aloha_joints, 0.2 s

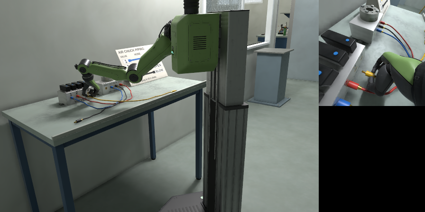R joints 37 28 66 -106 135, 562 -474 893, 45 -4 -89, -76 -55 -35, 3, tips 18 33 107, 19 58 107, 6 45 63, -10 43 56. Torso joints 728. Base. Camera 413 1120 1343, -17 -93 -32, -98 20 -4
[0.649, 0.490, 1.154, -1.849, 2.354, 0.03, 0.018, 0.033, 0.107, 0.019, 0.058, 0.107, 0.006, 0.045, 0.063, -0.010, 0.043, 0.056, 0.728, 0.000, 0.000, 0.000]

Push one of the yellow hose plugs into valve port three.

[0.649, 0.496, 1.158, -1.823, 2.343, 0.00, 0.019, 0.037, 0.105, 0.019, 0.053, 0.105, 0.006, 0.044, 0.063, -0.010, 0.043, 0.056, 0.728, 0.000, 0.000, 0.000]
